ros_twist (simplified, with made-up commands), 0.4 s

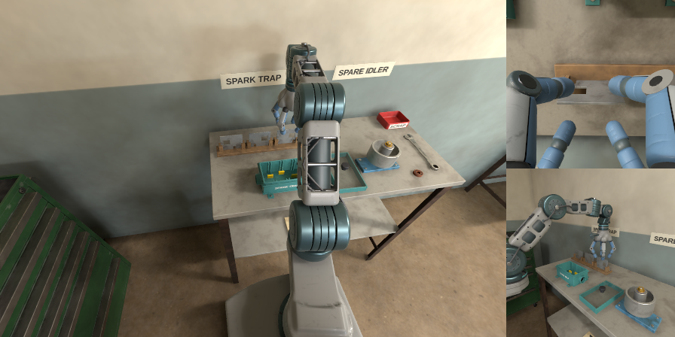R 689 -130 104, 0 -1 -100, 73 69 -1, 60, tips 0 -39 158, 41 0 158, 0 41 158, -40 0 157. Base. Camera 17 148 650, 65 -13 -75, -20 -98 0

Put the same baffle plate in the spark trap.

twist: {linear: {x: 0.000, y: 0.000, z: -0.050}, angular: {x: 0.00, y: 0.00, z: 0.00}}
gripper: {position: 0.035}
thumb: {thumb_x: 0.000, thumb_y: 0.020, thumb_z: 0.001}
index: {index_x: -0.019, index_y: 0.000, index_z: 0.001}
middle: {middle_x: 0.000, middle_y: -0.017, middle_z: 0.001}
ring: {ring_x: 0.018, ring_y: 0.000, ring_z: 0.001}
cmd_vel: {linear: {x: 0.000, y: 0.000}, angular: {z: 0.000}}
